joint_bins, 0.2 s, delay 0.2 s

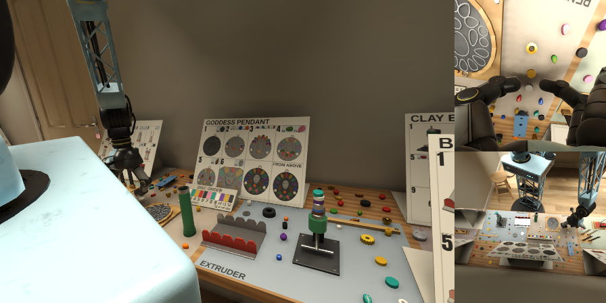R joints -64 49 5 105 -6 26 -51, 298 607 826, -2 2 -100, -56 83 2, 30, tips 0 -28 158, 30 122 159, 0 25 160, -30 124 157. Torso joints 564. Camera 153 -163 1141, 59 77 -26, 78 -62 -8

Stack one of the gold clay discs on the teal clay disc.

128 128 128 128 128 127 128 50 128 128 128 128 128 128 128 128 128 128 128 128 128
